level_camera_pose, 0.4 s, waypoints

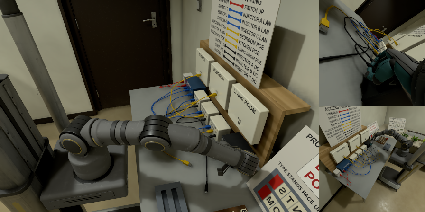R 217 677 574, 5 94 35, -22 -33 92, 0, tips 17 31 90, 15 48 92, 5 38 53. Base. Camera 1455, -4 58 82, 100 7 0
R554669394505594535478467592000t500500500i500500500m500500500 B500500500

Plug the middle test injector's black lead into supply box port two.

R556669394505594535477467592000t502522484i506478482
